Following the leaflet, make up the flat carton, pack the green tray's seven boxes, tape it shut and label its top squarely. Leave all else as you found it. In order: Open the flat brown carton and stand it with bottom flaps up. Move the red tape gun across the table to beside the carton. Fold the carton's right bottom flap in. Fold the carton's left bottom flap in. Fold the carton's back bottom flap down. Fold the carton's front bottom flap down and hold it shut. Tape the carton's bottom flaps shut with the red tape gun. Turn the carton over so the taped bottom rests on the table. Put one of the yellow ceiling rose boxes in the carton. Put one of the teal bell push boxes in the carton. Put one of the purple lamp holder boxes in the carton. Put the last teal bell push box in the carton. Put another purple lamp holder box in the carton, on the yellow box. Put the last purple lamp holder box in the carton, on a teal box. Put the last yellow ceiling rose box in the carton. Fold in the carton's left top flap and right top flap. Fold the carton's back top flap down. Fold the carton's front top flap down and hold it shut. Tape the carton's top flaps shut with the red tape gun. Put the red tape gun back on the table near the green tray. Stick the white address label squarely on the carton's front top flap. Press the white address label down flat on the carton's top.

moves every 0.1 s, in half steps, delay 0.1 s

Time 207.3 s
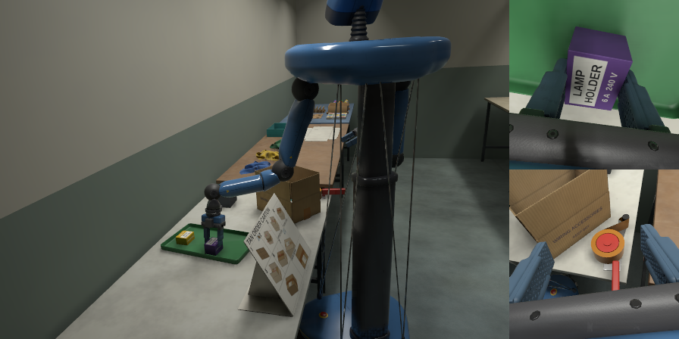C518 R613636760411545496494498600094e656639689 L443704624493598484592500462053e524635652

L511414525500510500500
L521424549499520501500
L533434578497532503500
L542444597497542503500
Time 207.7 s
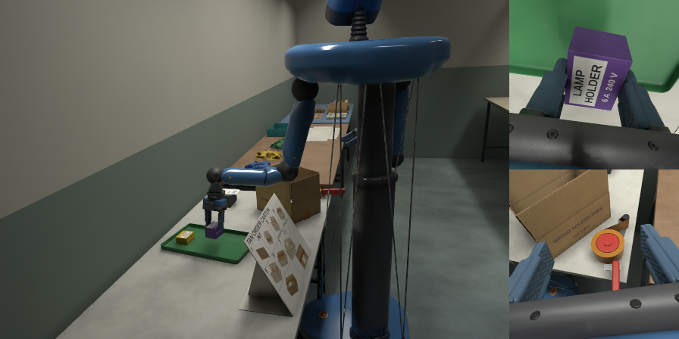C518 R613636760411545496494498600094e656639689 L447687635489598484586501449053e532637655

L546448607497546503500
L547446609499546504500
L547444609499546504500
L547444606499548504500
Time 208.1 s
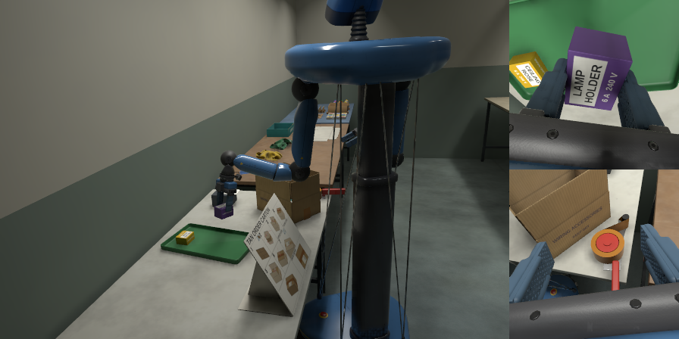C518 R613636760411545496494498600094e656639689 L457675658480597487563502423053e545639658

L547442606500550506500
L547440606501550507500
L550440606501550510500
L553442606501550510500
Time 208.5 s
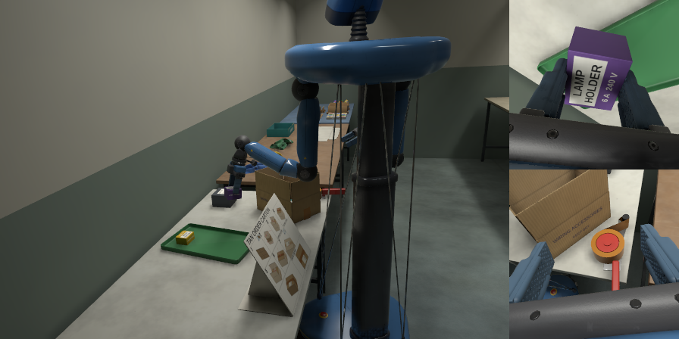C518 R613636760411545496494498600094e656639689 L467662681471596495531505405053e552640658

L556444606503552511500
L560446604503554511500
L567450603504554510500
L573456603504552510500
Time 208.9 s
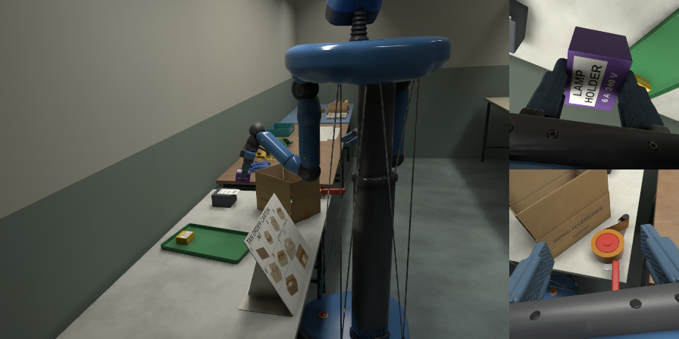C518 R613636760411545496494498600094e656639689 L480650703464593510492507401053e554639656

L580464601504554507500
L587472600506554506500
L591482596504554504500
L595490591503552503500
